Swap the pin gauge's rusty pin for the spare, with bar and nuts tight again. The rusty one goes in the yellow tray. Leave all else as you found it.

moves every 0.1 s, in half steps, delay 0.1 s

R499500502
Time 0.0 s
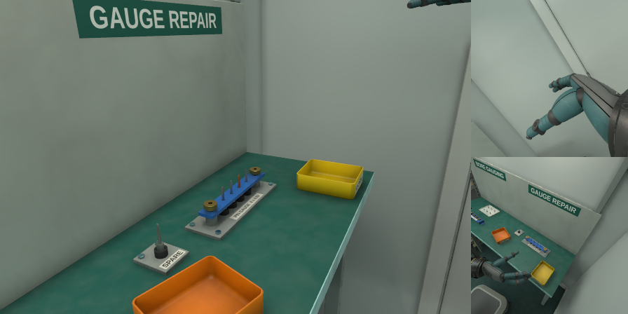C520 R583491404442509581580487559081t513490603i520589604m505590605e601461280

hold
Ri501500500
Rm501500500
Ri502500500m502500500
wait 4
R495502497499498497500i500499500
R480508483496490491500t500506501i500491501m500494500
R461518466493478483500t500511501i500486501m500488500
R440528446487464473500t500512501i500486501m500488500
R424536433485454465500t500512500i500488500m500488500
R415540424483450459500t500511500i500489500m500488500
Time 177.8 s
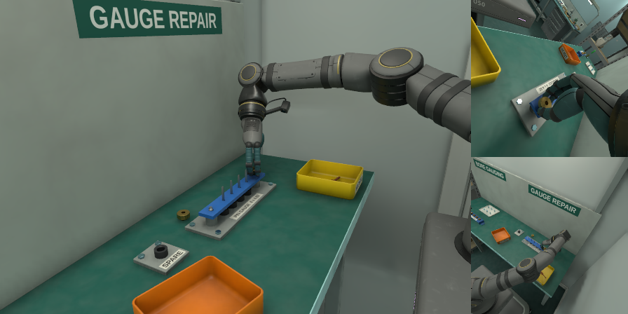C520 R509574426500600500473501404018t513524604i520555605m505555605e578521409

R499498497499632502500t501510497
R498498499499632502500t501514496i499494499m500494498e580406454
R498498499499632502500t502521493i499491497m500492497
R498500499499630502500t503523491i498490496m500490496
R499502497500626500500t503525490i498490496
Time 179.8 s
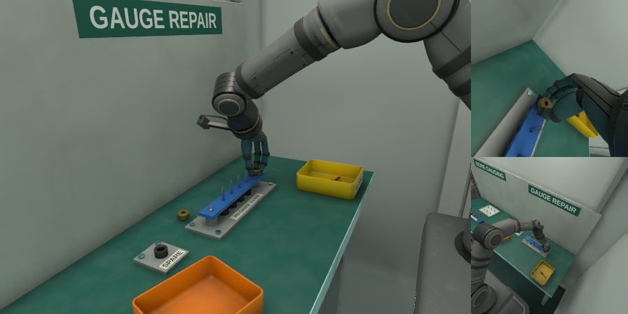C520 R509574425500600500555500583019t513524604i520555605m505555605e556495366

R502498501t503521492i499490497m500491496
Rt502515495i499493498m500494498
R502498501t501514496
Rt501513496i499494498m500495498
Rt501512496
Rt501512497i499495499m500496499
Rm500495498
Rt502516495i498493498m500494498
Rt502515495
Ri499492498m500493498
Rt501515496
hold
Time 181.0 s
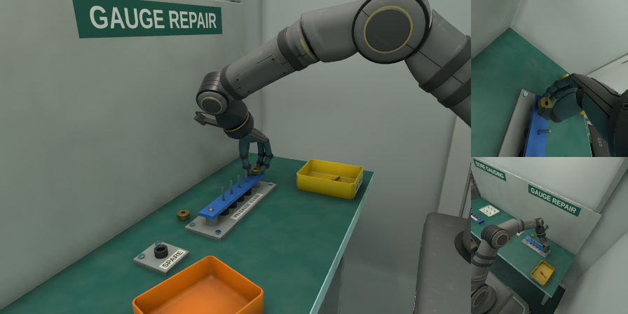C520 R509574425500600500579500562018t513524604i520555605m505555605e552500368

Rt501509498i499496499m500496499
R502498501t500502500i499500500m500499500
R502498501500482500500t500499500i500501500m500501500
R502498501500442500500i500502500m500502500
R502498501500402500500t500499500i500502500m500503500
R502498501500378500500t500498500i500503500m500503500
R503500499500370500500t499498499m500503500
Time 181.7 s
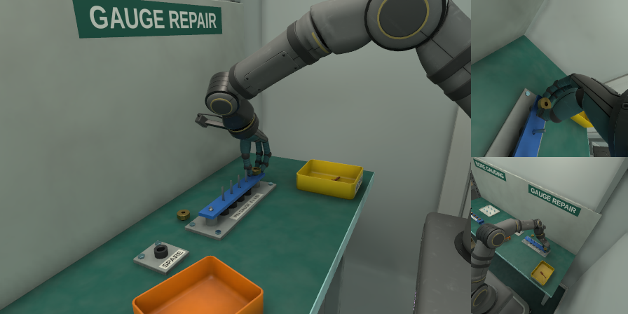C520 R509574426500600500565500576023t513521605i520557605m505557605e557494365

R501500498500368500500
R499500497500370500500t499499499
R501500498500380500500
R501500498497390501500t500499500i500501500
R502500501499402502500
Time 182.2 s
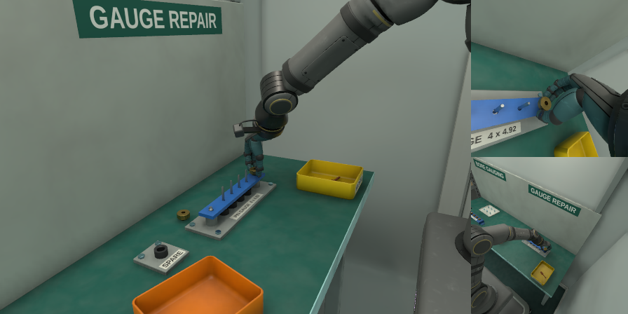C520 R509574425501600500474500597028t512519604i520559605m505560605e573483364

R500498504499410502500m500501500
R500498504501416503500e565510583
R498498504499412502500
R496498503499402502500m501501500
R496494503496390503500
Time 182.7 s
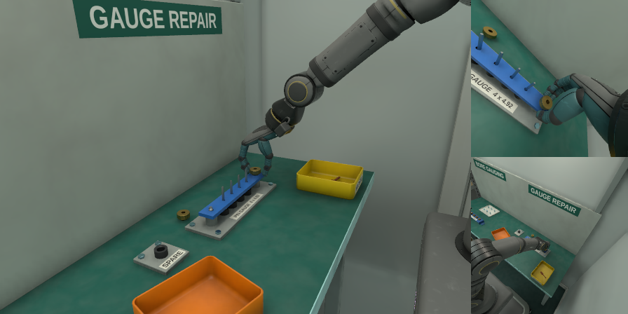C520 R510575425502600501413501549029t512518604i520560605m505560605e587483378

R496492503496380503500e564594624
R498492504496374503500e531608609
R501494503498370504500e491610590
R501498503497368501500
R501502503497368501500
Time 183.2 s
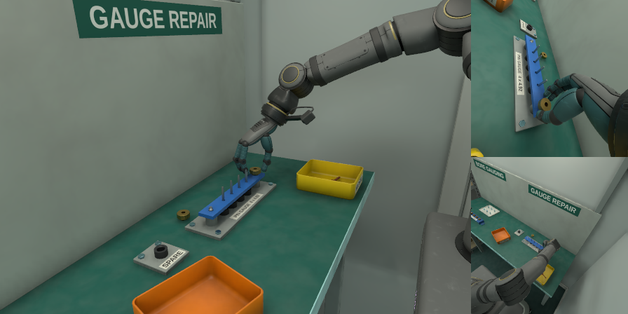C520 R509574425501600501407501463030t512518604i520560605m506561605e598502403

R500502500498368499500
R501502498500368500500
R501500498500382500500
R501500498499422497500
hold
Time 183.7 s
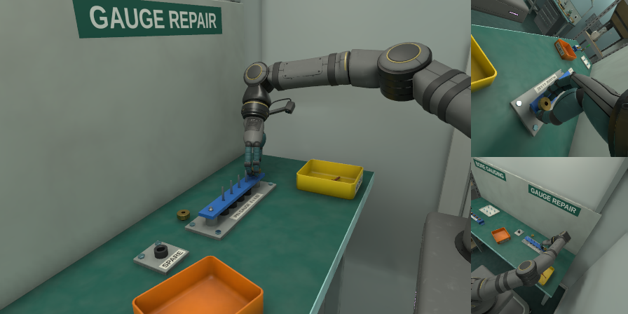C520 R509574426499600500480500402030t512518604i520560605m506561605e576522408

R499498497501490498500
hold
hold
R500500500t500503500i500496500m500496500
Rt500504500i500495500m500495500
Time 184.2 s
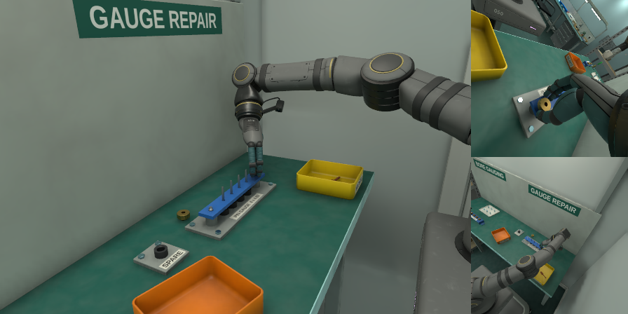C520 R509574425500600500496500400030t512518604i520560605m506561605e570525407

R502500501500502500500m500495500
R500498500500510500500t500501500i500496500m500495500
R500498500500546500500t501509498i499496499m499496498
R500500500502588501500t503526491i498488496m499489495
R502498501500618500500t505540479i497481492m499482490
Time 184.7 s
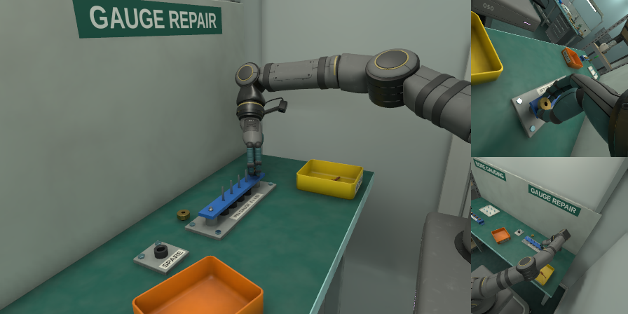C520 R509574425500600500481500402021t512522604i520555605m505555605e573523407

R500498500500630500500t506540478i497480491m499481490e623424499
R501498498499632502500t507540477i497478490m498479489
R501498498499632502500t507539478i497479491
R500498500499632502500t507537480i499480492m498481491
R500500500499632502500t506534483i499483493m497483492
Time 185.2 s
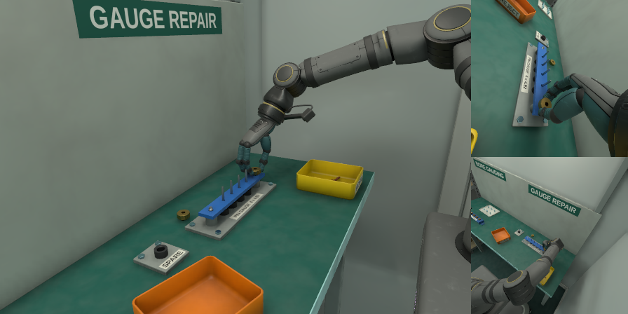C520 R509574425501600500408501460017t511524604i522552604m508555604e597506405

R501500498500626500500t508528488i494490496m498486494
R501502498500620500500t509520494i495492498m502491497
R500500500500608500500t509512497i497494498m500494498
R500498500502594501500t507509498i498495499m500495499e422456385
R498498499502584501500t505506499i498495499m501496499
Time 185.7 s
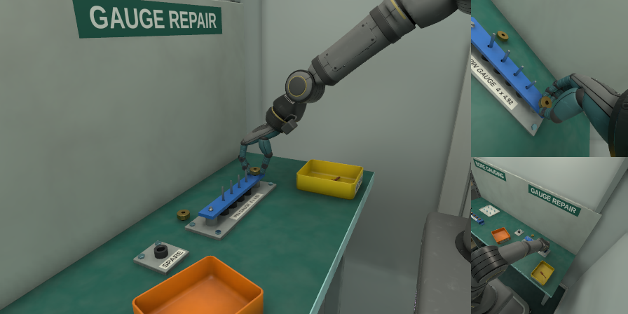C520 R509574425501600499412501548017t511525604i521555605m504555605e589485382

R498498499502584501500t504509498i498492498m501495498e438490420
R498498499500590500500t504516495i497488496m501491497
R497498501503598499500t505525490i497483494m500486494
R497498501504608497500t505527489i497482494m500485494
R497496501504620497500t505527488i497482493
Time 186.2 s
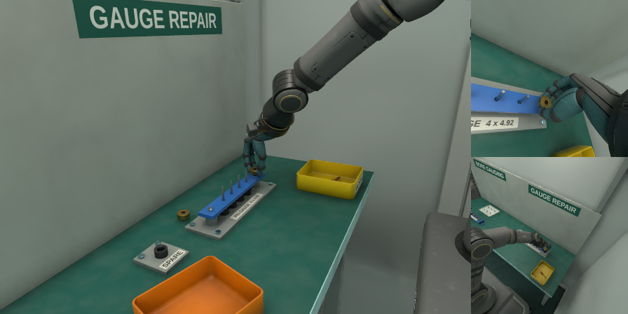C520 R509574425499600498462501593017t513525604i521555605m505554605e575482366

R499496502504628497500t505526489i496484494m499487495
R499498502502632496500t506523491i496487496m499489496
R500498500501632498500t508519494i497490497m499491497
R498498499501628498500t510514496i498493498m500495498
R498498499501596498500t512509498i498495498m500498499
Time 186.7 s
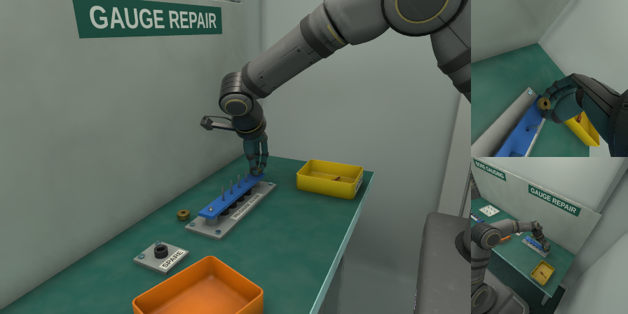C520 R509574426500600500555501584015t506525603i521553605m505552605e559492364

R496498500500552500500t512506499i498496499m500501500
Rt511503500i499497499m500502501
R497498501500504500500
Rt509508498i499493498m500498499
Rt509514496i498490497m500495498
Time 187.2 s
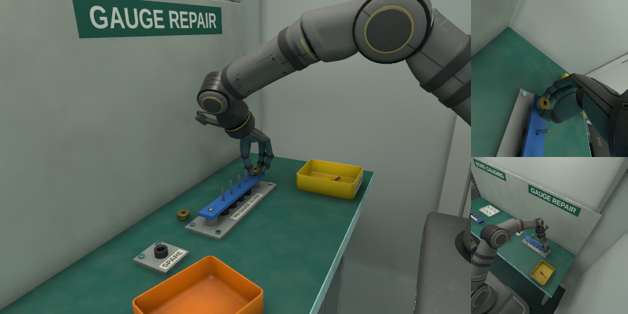C520 R509574425500600500579500561019t509524604i520556605m505554605e552499367

Rt508513496i498491497
R498500504t503505499i499496499m500498499
R498500504500498500500t500499500i500501500m500501500
Rt500498500i500502500m500502500
R499498502500496500500t501498500i500502500m500503500
Rt501498500i500503500m500503500
R499498502500494500500t501496500i500504500m500505500
R501500503500462500500
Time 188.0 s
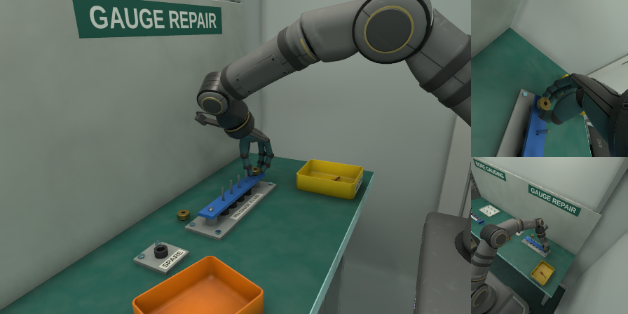C520 R509574425500600500578500563023t509521604i520558605m505556605e552499367

R501500503500418500500t501498500
R502498501500384500500t502499501
R501498498500374500500t503500501
R500500496500404500500
R499500497500446500500
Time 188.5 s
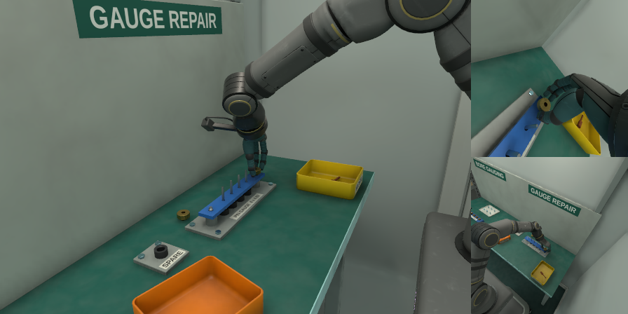C520 R509574426500600500539500592030t510518604i520561605m505560605e562489363

Rt501500500
hold
R502500501
hold
Rt500503500i500498500m501499501
Rt500506500i500494500m501496501
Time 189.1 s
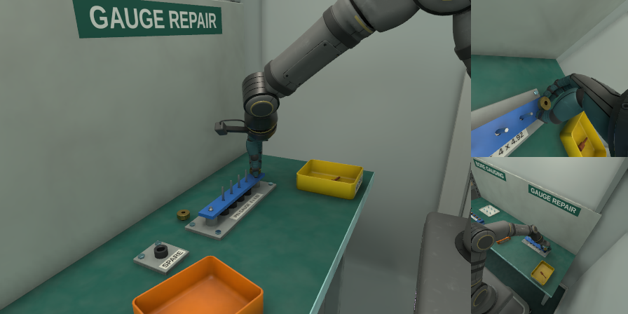C520 R509574425500600501507499600030t512518605i520561605m505560605e566486362

R499500502500502500500m500495500
R499500502500504500500t500505500i500495500m500494500
Rt501514496i499493498m500493497e503500508
Rt504530487i498486495m499487494
R500500500499506502500t505537481i497482493m499483491
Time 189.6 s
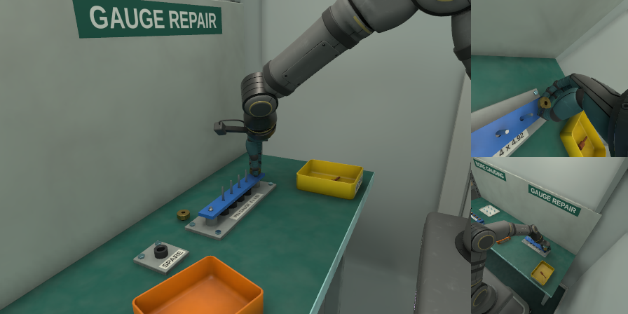C520 R509574425500600500509499600019t512524605i520556605m506555605e566486362

R501498503499540502500t505531485i497485494m499486493
R501498503500582500500t505529487i497484495m500485494
R500498504500616500500t505524490i498487496m500489496
R501498503500626500500t507522492i498489497m500490497
R500498500500598500500t510518494i498492497m499492497
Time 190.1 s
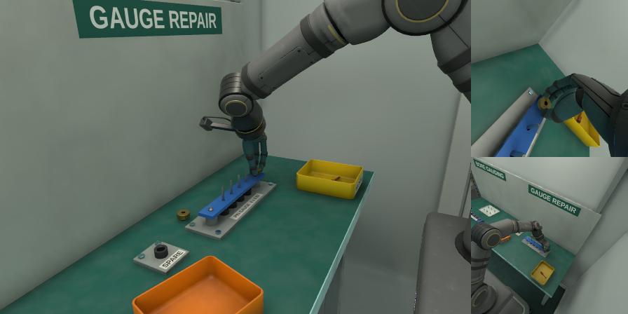C520 R509574425500600500554500584016t505526603i521554605m506554605e559491364

Rt514512497i498495499m499494498
R500498500500520500500t513509498i498496499m499496498
Rt511506499i498497499m500498499
Rt508504499m500499499
Rt507505499i499497499
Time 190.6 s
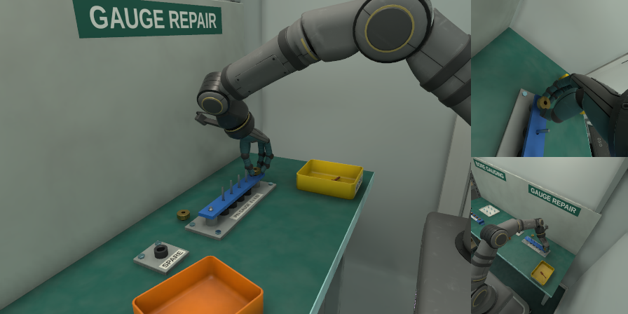C520 R509574425500600500579500562018t508524604i520556605m505555605e552499367

Rt503502500i500498500m500499500
Rt500501500i501500500m499500500
Rt499500500i500501500m500501500
Rt500499500i500502500m500502500
Rt501498500i500503500m500502500
Rt501495500i500505500m500504500
Rt504489500i500509500m500510500
Rt504486500i499512500m500513500
Rt504489500i499509500
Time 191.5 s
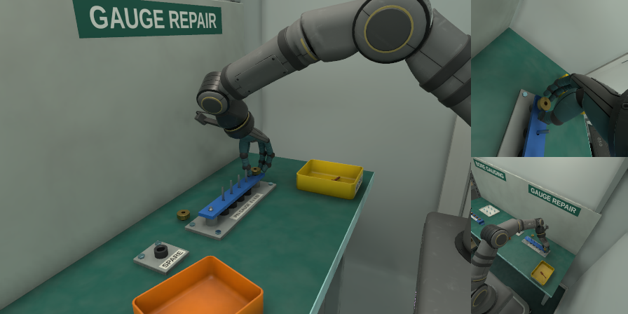C520 R509574425500600500579500562030t508518604i521562606m505560605e552499367

Rt502494500
Rm501502500
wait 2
R502498501
R500480500500498500500
R498456499500494500500t501500500
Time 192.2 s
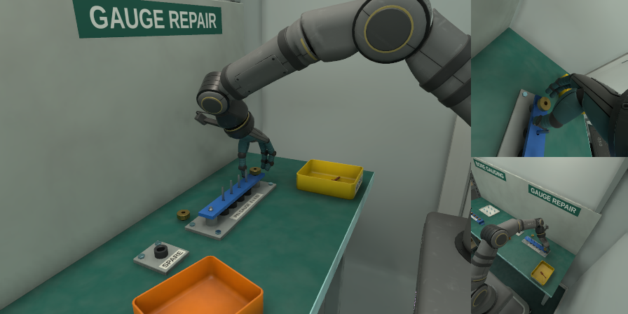C520 R509574425500600500579500562050t512508604i520571606m506570605e552499367

R484446492500468500500
R469454482498436499500
R456472472498408499500
R451484468500398500500
R450492467500394500500
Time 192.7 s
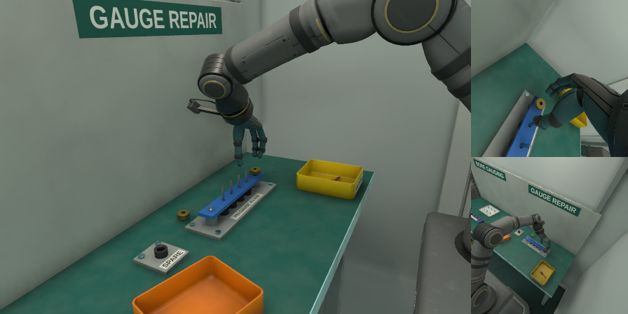C520 R505565423500600500556500583050t513508604i520571606m506570605e557493363

R450494467500394500500
R451496468500394500500
R451496468499396502500
R454498467499396502500
R454500467499394502500
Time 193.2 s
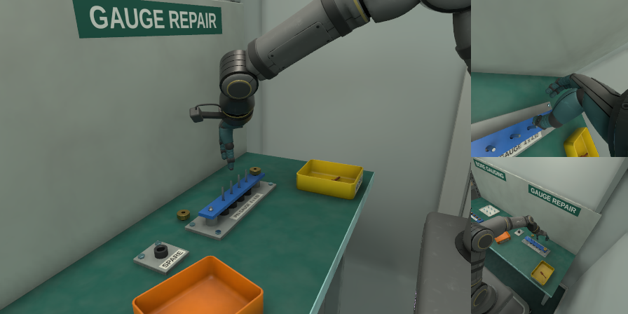C520 R493564415501600500478500598050t513508604i520571606m506570605e567485361

R457504466499394502500
R458508464500394500500
R459510465499396502500
R460512464499396502500
R462514464497394501500e516548617
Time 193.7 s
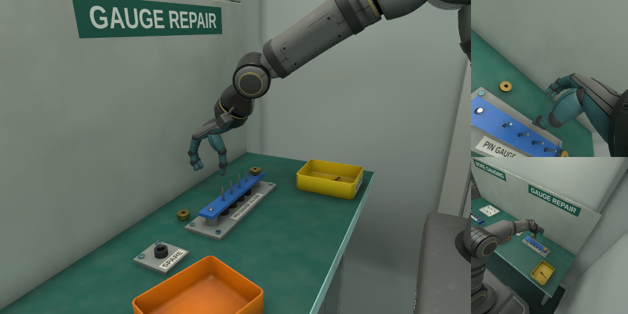C520 R485565408501600500419501559050t513508604i520571606m506570605e572485369

R461512462496394503500e508568624
R463510463496394503500e495586617
R463512463496396503500
R467522465496400503500
R471534469497408501500
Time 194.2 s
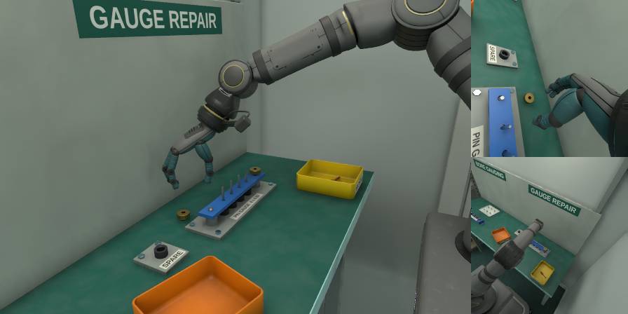C520 R475569399501600501403501475050t513508604i520571606m506570605e573499392

R480544478497436501500
R490550488498466499500
R497538496
R500520500500498500500
hold
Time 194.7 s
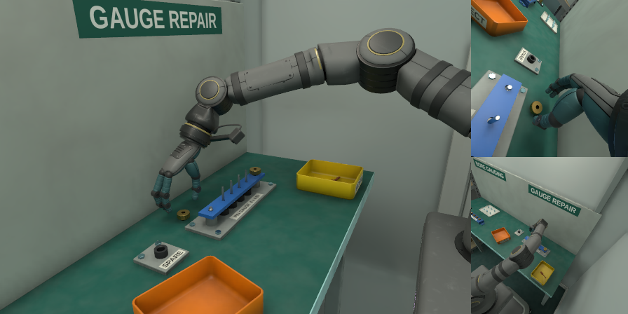C520 R471577394500600500423500436050t513508604i520571606m506570605e564515398

R502500501
hold
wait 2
R502506501t500506500i500496500m500496500
R504514500t500511500i500490500m500490500
R504522500t500513500i500489500m500488500
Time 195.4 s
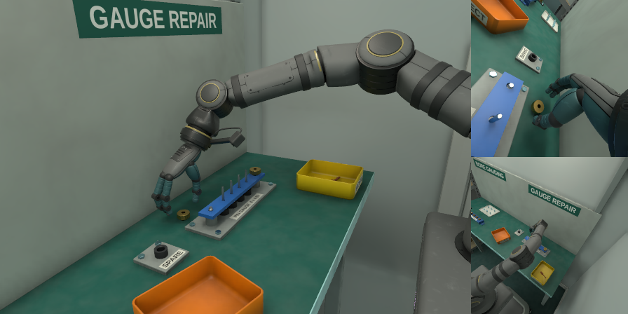C520 R471578394500600500423500436049t513508604i520570606m506570605e564515399

R503524499t500511500i500488500m500488500
R500520500t500503499i500497499m500498499
R500514500t501517495i499490497m499492497
R500508500t500501500i500497500m500498500
Rt500504500i500497500m500497500
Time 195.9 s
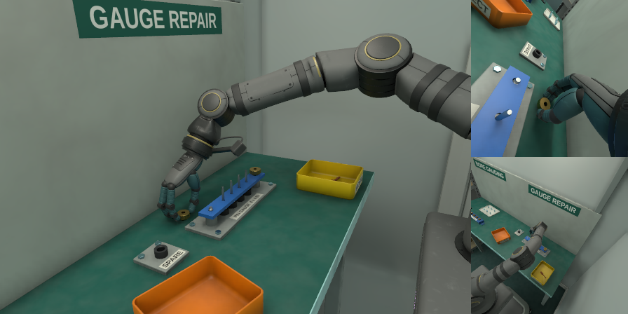C520 R471583394500600500423500436022t513522603i520557605m506557604e564517399

Rt502520493i499489497m500490497
Rt505537482i498481493m499483492
Rt505539478i497480491m499482490
Rt505539478i496478491m499479490
Rt505535481i496480492m498480491
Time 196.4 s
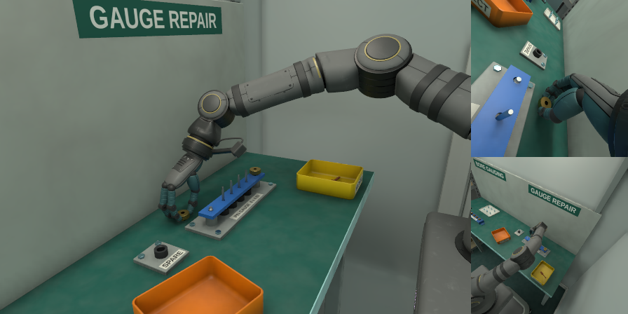C520 R471583394500600500423500436017t513525603i521554605m506555604e564517400

R501498503t504530486i499482494m500483493
R501478503t501525489i503484495m504488495
R503454499500496500500t496520492i502486496m505492496
R513428493500480500500t494515495i500489497m501493497
R525418486500460500500t494510497i499492498m501495498
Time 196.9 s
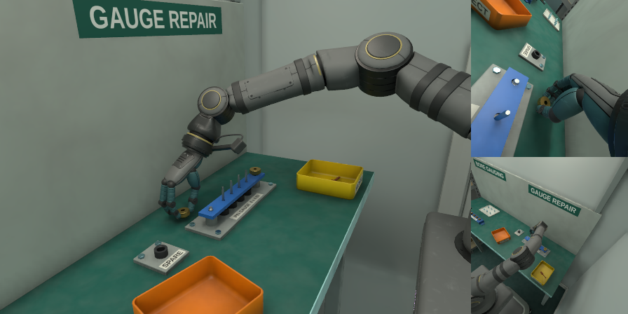C520 R471580394500600500423500436017t516525603i520556605m504554605e564515399

R541436478500436500500t497507498i498495499m500495498
R551460472500416500500t500505499i499497499m500496498
R557482469500406500500t501504500i499498500m500497499
R555494468498408499500t502508498i499497499m500496498
R544508476498428499500t502513497i499495499m500494498
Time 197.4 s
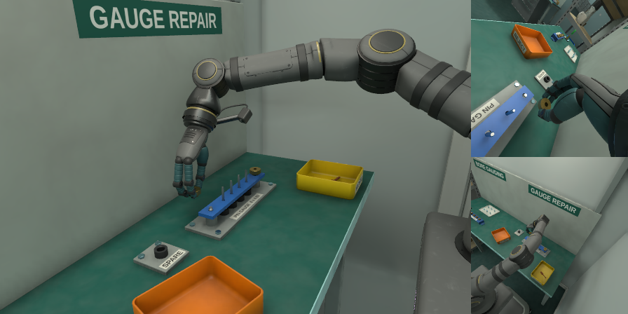C520 R480568389500600501462500408020t511522604i520554605m505555605e563515398

R530522482498452499500
R516528490501476498500t502515496i499493498m500493498
R507524495501490498500i499492498m500492497
R503514499t502513497i499493498
Rt502511497m500494498
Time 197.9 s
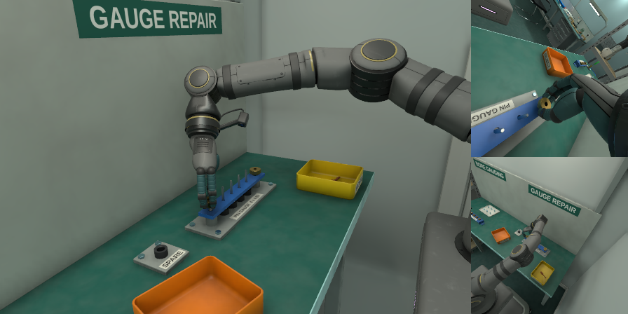C520 R486572386500600500496500400019t512523604i520554605m505555605e560518398

Rt501510498i499495499m500496499
Rt501509498i499496499
Rt501508498
Rt501507498i499497499m500497499
hold
Rt501506498m500498499
Rt501511498i499496499m500496499
Rt502516496i499493498m500494498
Rt503522493i498490497m500491497
R500502500500508500500t502520493
R500502500500544500500t502517495i499492498m500493498
R500502500500588500500t502515496i499493498m500494498e577448529
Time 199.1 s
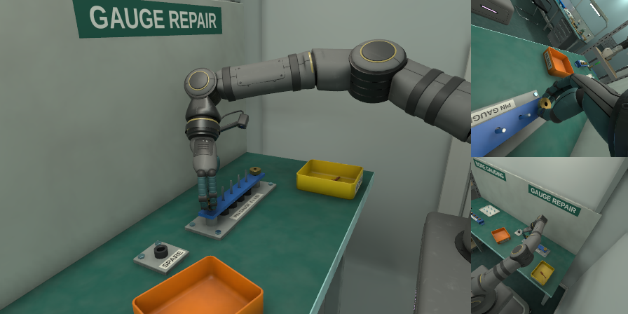C520 R486573386500600500495500400018t512523604i520554605m505554605e560518398

R500502500500618500500t502513496i499494498m500495498
R500502500500630500500t501510498i499495499m500496499
R500502500499634502500t501508498i499496499m500497499
R502502501499632502500
R502504501500626500500t502508498i499497499m500498499
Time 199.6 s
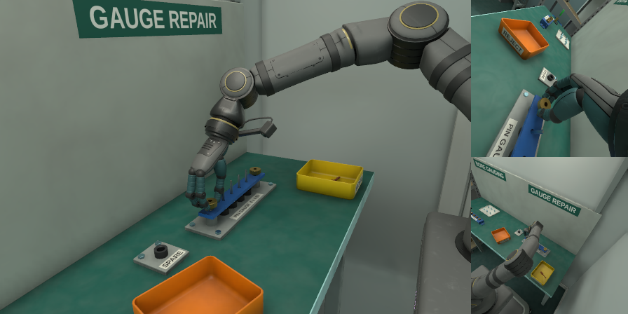C520 R486573385501600501425501434019t512522604i520553605m505554605e577502398

R502506501500620500500
R502504501500610500500t503510498i499496499m500496499
R501500503501598503500t503515496i499493498m500493498e475454363
R502498501501590503500t504522493i499489497m500489497e475474383
R500498500500590500500t504523492i498487496m499487496
